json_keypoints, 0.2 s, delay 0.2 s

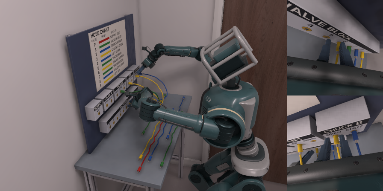R 602 -291 1077, 68 7 -73, 0 -100 -10, 22. L 607 -112 922, 68 -39 -61, -1 -85 53, 22. Base. Camera 69 1068 1618, 32 -84 -44, -94 -33 -5
{"right": {"points": [520.1, -299.9, 1164.8, 601.9, -270.0, 1079.5, 601.9, -312.2, 1075.3]}, "left": {"points": [524.4, -65.4, 996.1, 606.2, -130.5, 933.5, 606.8, -94.4, 911.1]}, "base": [0.0, 0.0, 0.000]}

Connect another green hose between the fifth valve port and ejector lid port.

{"right": {"points": [476.4, -287.2, 1191.8, 559.9, -263.5, 1106.3, 557.1, -305.8, 1102.4]}, "left": {"points": [524.9, 31.8, 989.4, 606.4, -33.0, 926.0, 606.9, 3.2, 903.8]}, "base": [0.1, 0.0, 0.000]}
